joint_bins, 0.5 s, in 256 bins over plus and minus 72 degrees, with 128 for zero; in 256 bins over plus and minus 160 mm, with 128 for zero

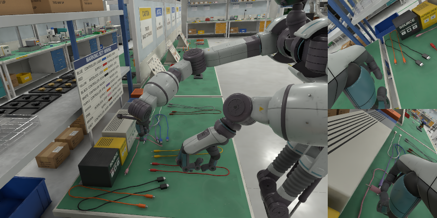R joints 98 -2 -105 58 69 -104 152, 778 73 45, 4 0 -100, 1 -100 0, 0, tips 24 47 134, 28 66 136, 9 55 81. L joints 109 102 -104 132 51 -54 53, 491 494 188, 1 1 -100, -99 -17 -1, 10, tips 24 -37 133, 26 -80 136, 9 -54 93. Torso joints 511. Base. Camera 488 1093 675, 15 -90 -40, -99 -14 -5

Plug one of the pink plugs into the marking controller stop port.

127 127 129 124 126 130 124 0 128 128 128 128 128 128 128 128 128 128 128 128 128 128 128 128 21 128 128 128 128 128 128 128 128 128 128 128 128 128
